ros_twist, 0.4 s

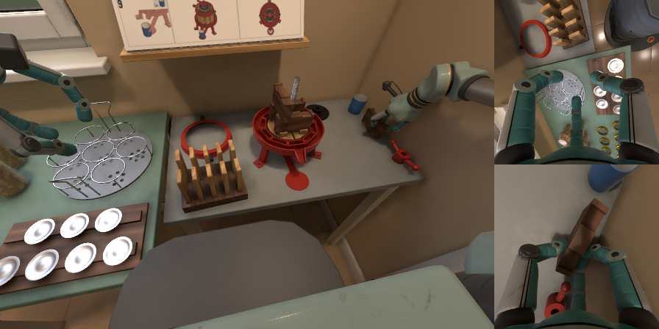R 565 -602 50, 40 -1 -91, -10 -99 -3, 16, tips 0 -22 146, 5 11 141, -6 11 141. L 366 203 328, 21 -24 -95, -96 -25 -15, 48, tips 0 32 146, 28 -16 147, -28 -16 147. Base. Head -11 51. Camera 100 -16 523, 61 -12 -78, -19 -98 0

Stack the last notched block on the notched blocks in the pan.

right_twist: {linear: {x: 0.001, y: 0.208, z: 0.138}, angular: {x: 0.00, y: 0.00, z: 0.10}}
right_gripper: {position: 0.016}
right_thumb: {thumb_x: 0.000, thumb_y: -0.005, thumb_z: 0.005}
right_index: {index_x: 0.001, index_y: 0.001, index_z: 0.003}
right_middle: {middle_x: -0.001, middle_y: 0.002, middle_z: 0.003}
left_twist: {linear: {x: 0.000, y: 0.000, z: 0.000}, angular: {x: 0.00, y: 0.00, z: 0.00}}
left_gripper: {position: 0.048}
left_thumb: {thumb_x: 0.000, thumb_y: 0.000, thumb_z: 0.000}
left_index: {index_x: 0.000, index_y: 0.000, index_z: 0.000}
left_middle: {middle_x: 0.000, middle_y: 0.000, middle_z: 0.000}
cmd_vel: {linear: {x: 0.000, y: 0.000}, angular: {z: 0.000}}
head: {pan: 0.00, tilt: 0.00}
